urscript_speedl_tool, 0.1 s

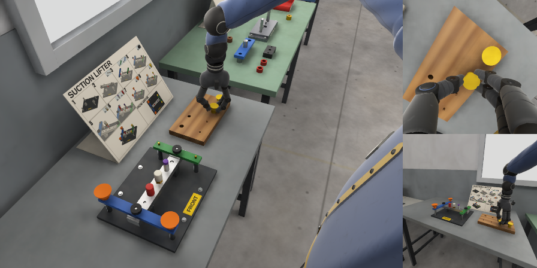R 50 799 962, 0 100 0, 99 0 13, 15, tips 0 -20 176, 15 18 178, -15 17 178. Base. Camera 856, 0 71 71, 100 0 0

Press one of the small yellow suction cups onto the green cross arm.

speedl(in_tool([0.000, 0.000, 0.000, 0.00, 0.00, 0.00]), a=5)
rq_move(254)
set_thumb([0.000, 0.000, 0.000])
set_index([0.000, 0.000, 0.000])
set_middle([0.000, 0.000, 0.000])
set_base([0.000, 0.000, 0.00])
